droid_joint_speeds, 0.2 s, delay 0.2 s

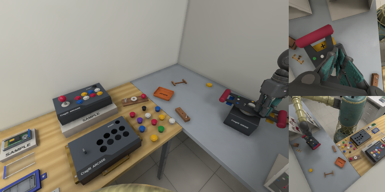R joints 130 54 51 107 112 86 17, 682 -337 153, -10 -6 -99, -44 90 -1, 7. Torso joints 517. Base. Camera 129 28 575, 72 26 -65, 34 -94 0

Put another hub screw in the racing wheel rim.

[0.08, -0.02, -0.09, -0.01, 0.15, -0.11, 0.97, 1.00, 0.000, 0.000, 0.000, 0.00]
